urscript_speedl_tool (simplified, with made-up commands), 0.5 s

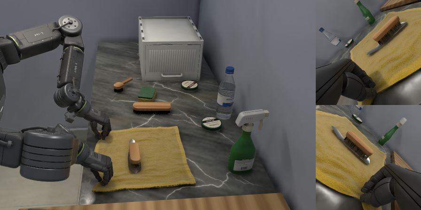R -150 755 800, 7 100 1, 99 -7 12, 0, tips 12 29 105, 18 42 105, 3 41 106, -11 39 102, -24 42 92. L -184 755 1016, 7 100 0, -99 7 -12, 2, tips 12 -29 106, 17 -43 106, 3 -44 106, -10 -39 103, -24 -42 92. Base. Camera 1530, 1 52 86, 100 -2 0

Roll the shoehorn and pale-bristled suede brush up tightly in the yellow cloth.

right: speedl(in_tool([0.000, 0.037, -0.069, 0.21, -0.01, 0.00]), a=5)
right: rq_move(255)
right: set_thumb([0.004, 0.036, -0.015])
right: set_index([-0.004, -0.018, -0.009])
right: set_middle([0.000, -0.008, -0.004])
right: set_ring([0.000, 0.000, 0.000])
right: set_little([0.000, 0.000, 0.000])
left: speedl(in_tool([-0.001, -0.037, -0.069, -0.21, -0.02, 0.00]), a=5)
left: rq_move(255)
left: set_thumb([0.006, -0.040, -0.020])
left: set_index([-0.003, 0.018, -0.009])
left: set_middle([0.001, 0.008, -0.007])
left: set_ring([0.000, 0.000, 0.000])
left: set_little([0.000, 0.000, 0.000])
set_base([0.000, 0.000, 0.000])
